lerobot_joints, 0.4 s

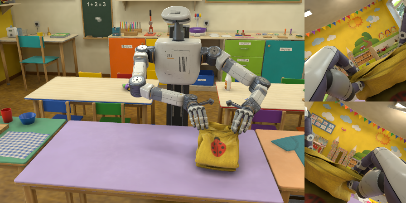R joints 71 0 -88 70 -21 -57 103, 723 159 159, 75 26 -61, 62 4 78, 3, tips 16 36 124, 24 54 127, 4 54 127, -13 49 123, -28 49 109. L joints 48 53 -51 83 109 -2 -36, 740 286 160, 70 -37 -61, -61 15 -78, 2, tips 17 -31 123, 21 -48 125, 8 -48 126, -13 -47 122, -28 -48 109. Torso joints 578. Camera 1933 89 752, -92 -13 -37, -13 99 -1
{"right_j1.pos": 70.8, "right_j2.pos": -0.2, "right_j3.pos": -88.1, "right_j4.pos": 69.7, "right_j5.pos": -20.8, "right_j6.pos": -57.3, "right_j7.pos": 102.5, "right_grip.pos": 3, "right_thumb_x.pos": 16.3, "right_thumb_y.pos": 36.2, "right_thumb_z.pos": 124.4, "right_index_x.pos": 23.8, "right_index_y.pos": 54.3, "right_index_z.pos": 126.9, "right_middle_x.pos": 3.7, "right_middle_y.pos": 53.9, "right_middle_z.pos": 127.1, "right_ring_x.pos": -13.1, "right_ring_y.pos": 48.9, "right_ring_z.pos": 122.7, "right_little_x.pos": -27.9, "right_little_y.pos": 48.8, "right_little_z.pos": 108.8, "left_j1.pos": 48.4, "left_j2.pos": 52.8, "left_j3.pos": -51.1, "left_j4.pos": 82.5, "left_j5.pos": 109.3, "left_j6.pos": -2.0, "left_j7.pos": -36.1, "left_grip.pos": 2, "left_thumb_x.pos": 16.5, "left_thumb_y.pos": -30.8, "left_thumb_z.pos": 123.4, "left_index_x.pos": 20.7, "left_index_y.pos": -47.8, "left_index_z.pos": 124.7, "left_middle_x.pos": 8.0, "left_middle_y.pos": -47.9, "left_middle_z.pos": 126.1, "left_ring_x.pos": -12.8, "left_ring_y.pos": -46.7, "left_ring_z.pos": 121.6, "left_little_x.pos": -27.9, "left_little_y.pos": -48.5, "left_little_z.pos": 109.5, "t1.pos": 577.7}

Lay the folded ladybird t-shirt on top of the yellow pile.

{"right_j1.pos": 69.3, "right_j2.pos": -0.3, "right_j3.pos": -90.2, "right_j4.pos": 71.9, "right_j5.pos": -23.1, "right_j6.pos": -61.1, "right_j7.pos": 104.3, "right_grip.pos": 0, "right_thumb_x.pos": 18.9, "right_thumb_y.pos": 66.6, "right_thumb_z.pos": 110.3, "right_index_x.pos": 19.1, "right_index_y.pos": 33.6, "right_index_z.pos": 117.6, "right_middle_x.pos": 4.7, "right_middle_y.pos": 41.5, "right_middle_z.pos": 120.7, "right_ring_x.pos": -12.7, "right_ring_y.pos": 47.9, "right_ring_z.pos": 121.9, "right_little_x.pos": -27.9, "right_little_y.pos": 48.8, "right_little_z.pos": 108.8, "left_j1.pos": 39.3, "left_j2.pos": 51.6, "left_j3.pos": -41.2, "left_j4.pos": 85.1, "left_j5.pos": 108.9, "left_j6.pos": -4.3, "left_j7.pos": -40.8, "left_grip.pos": 0, "left_thumb_x.pos": 18.3, "left_thumb_y.pos": -57.1, "left_thumb_z.pos": 112.9, "left_index_x.pos": 19.3, "left_index_y.pos": -31.8, "left_index_z.pos": 117.1, "left_middle_x.pos": 5.2, "left_middle_y.pos": -38.9, "left_middle_z.pos": 120.8, "left_ring_x.pos": -12.8, "left_ring_y.pos": -46.6, "left_ring_z.pos": 121.6, "left_little_x.pos": -27.8, "left_little_y.pos": -49.2, "left_little_z.pos": 109.5, "t1.pos": 578.1}
